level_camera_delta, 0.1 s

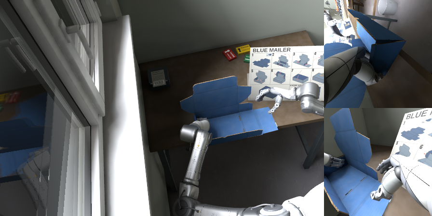R 305 1483 958, -61 74 -28, -48 -7 87, 73, tips 12 9 134, 25 99 136, 7 96 135, -11 97 131. L -48 1531 903, -33 67 66, -94 -25 -22, 5, tips 17 -39 133, 25 -61 133, 6 -58 134, -11 -57 129. Base. Camera 2373, -13 82 55, 99 15 0

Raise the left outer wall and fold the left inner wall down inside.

R490482470512508489501t500497500i500496499m500500500r500499500 L497501501500501501496t491469486i500503499m499513494 B500500500
